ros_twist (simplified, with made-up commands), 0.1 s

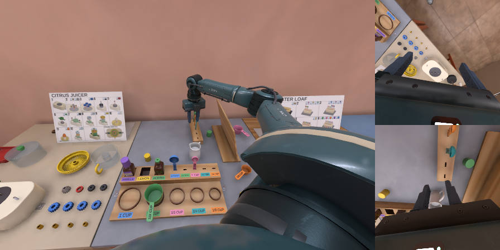R 515 -444 160, -1 1 -100, -33 -94 -1, 36. L 420 332 402, -1 0 -100, 0 100 0, 110. Base. Head -40 38. Camera 96 -55 565, 61 -50 -61, -64 -77 0

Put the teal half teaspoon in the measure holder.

right_twist: {linear: {x: 0.096, y: -0.153, z: -0.034}, angular: {x: 0.02, y: 0.00, z: -0.61}}
right_gripper: {position: 0.036}
left_twist: {linear: {x: 0.000, y: 0.000, z: 0.000}, angular: {x: 0.00, y: 0.00, z: 0.00}}
left_gripper: {position: 0.110}
cmd_vel: {linear: {x: 0.000, y: 0.000}, angular: {z: 0.00}}
head: {pan: 0.00, tilt: 0.00}
